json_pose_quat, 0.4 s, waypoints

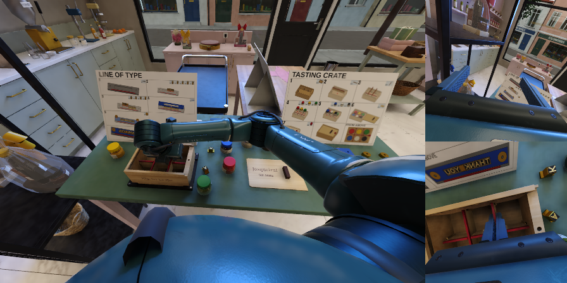R 469 9 48, 36 -15 -92, -39 -92 0, 3. L 300 381 494, 99 10 -7, 11 -99 8, 110. Base. Head -19 46. Camera 106 -26 476, 66 -23 -72, -32 -95 0
{"right": {"position": [0.469, 0.009, 0.048], "rotation": [0.040, 0.961, -0.194, 0.195], "gripper": 0.003}, "left": {"position": [0.300, 0.381, 0.494], "rotation": [0.006, -0.728, -0.066, -0.682], "gripper": 0.110}, "base": [0.000, 0.000, 0.000], "head": [-0.329, 0.799]}

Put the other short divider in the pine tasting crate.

{"right": {"position": [0.468, 0.009, 0.037], "rotation": [0.042, 0.961, -0.193, 0.194], "gripper": 0.000}}
